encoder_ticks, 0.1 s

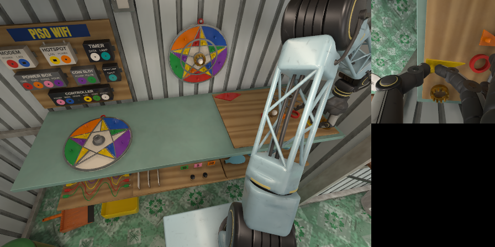R joints 23 36 -43 100 30 56 -79, 452 -541 95, 0 0 -100, 100 2 0, 6, tips 0 -17 175, 30 107 170, 0 12 177, -30 108 170. Torso joints 335. Base. Camera 17 188 724, 65 -13 -75, -19 -98 0
2307,2460,1554,3183,2384,2683,1152,6,0,-17,175,30,107,170,0,12,177,-30,108,170,335,0,0,2048

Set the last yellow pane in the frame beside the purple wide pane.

2230,2418,1527,3241,2369,2677,1212,0,0,-2,169,30,99,175,0,-9,168,-30,105,172,335,0,0,2048
